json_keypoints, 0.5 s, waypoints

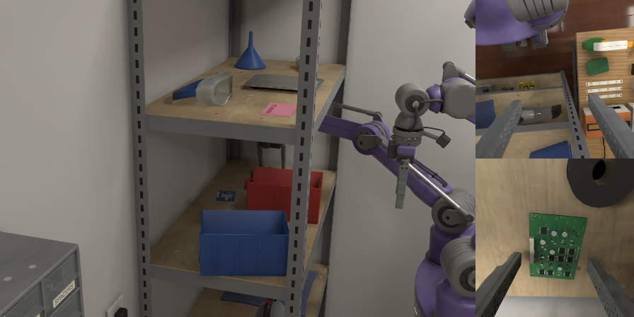R 612 -538 23, -3 -26 -97, 99 -10 0, 80. L 151 199 259, 0 0 -100, 0 100 0, 80. Camera 205 1534 796, 24 -91 -33, -96 -26 2
{"right": {"points": [615.2, -506.6, 138.8, 561.8, -532.6, 23.2, 661.2, -543.0, 22.8]}, "left": {"points": [151.1, 199.2, 379.3, 151.1, 249.2, 259.3, 151.0, 149.2, 259.3]}}

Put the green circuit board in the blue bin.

{"right": {"points": [615.0, -506.6, 128.5, 561.6, -532.7, 12.9, 661.1, -543.0, 12.5]}, "left": {"points": [150.9, 199.2, 379.3, 151.0, 249.3, 259.3, 150.9, 149.3, 259.2]}}
